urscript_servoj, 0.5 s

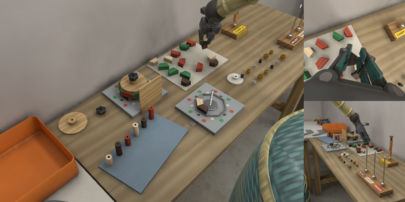R joints 127 5 24 87 -73 -30 -105, 946 -77 115, 51 -7 -86, -13 -99 0, 24. Torso joints 586. Camera -131 351 865, 69 -11 -71, -18 -98 -2
servoj([2.2086, 0.0884, 0.4250, 1.5180, -1.2779, -0.5227, -1.8311])
rq_move(200)
set_torso([0.586])

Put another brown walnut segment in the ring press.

servoj([2.2777, -0.0566, 0.3561, 1.5787, -1.1593, -0.6502, -1.4371])
rq_move(214)
